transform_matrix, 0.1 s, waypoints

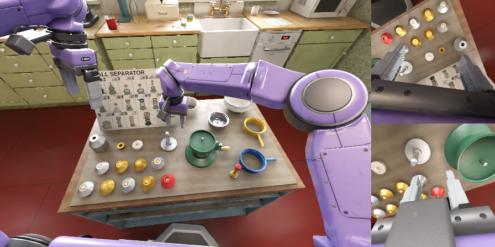R 503 67 198, -1 -1 -100, -8 -100 1, 46. L 421 296 389, -25 14 -96, 49 87 0, 94. Base. Camera 127 5 642, 65 4 -76, 6 -100 0
right matrix: 0.996 -0.084 -0.007 0.503 -0.084 -0.996 -0.007 0.067 -0.007 0.007 -1.000 0.198; gripper: 0.046
left matrix: -0.836 0.491 -0.247 0.421 0.470 0.871 0.141 0.296 0.284 0.001 -0.959 0.389; gripper: 0.094
base: 0.000 0.000 0.000

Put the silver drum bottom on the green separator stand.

right matrix: 0.996 -0.087 0.002 0.527 -0.087 -0.996 0.001 0.116 0.002 -0.001 -1.000 0.149
left matrix: -0.830 0.496 -0.254 0.419 0.474 0.868 0.148 0.301 0.294 0.003 -0.956 0.390
